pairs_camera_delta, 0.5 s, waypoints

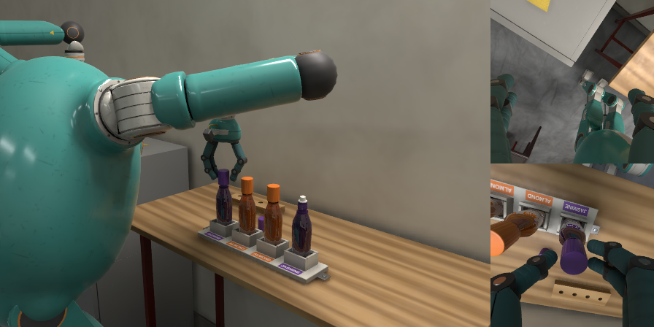R -54 27 1159, -1 96 28, -90 -13 42, 34, tips 0 -26 146, 12 25 147, -12 25 147. L -535 -177 1447, 0 97 26, 97 7 -24, 126, tips 0 75 145, 12 -74 147, -12 -74 147. Base. Camera 501, 0 -97 -26

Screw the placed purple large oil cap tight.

R: position x=+0 y=+0 z=+3 rotation rx=-0.6 ry=-63.7 rz=-17.3 grip=+1 thumb thumb_x=+0 thumb_y=-1 thumb_z=+0 index index_x=+0 index_y=+0 index_z=+0 middle middle_x=+0 middle_y=+1 middle_z=+0 | L: position x=+0 y=-1 z=+0 | base forward=+0 left=+0 turn_left=+0.0
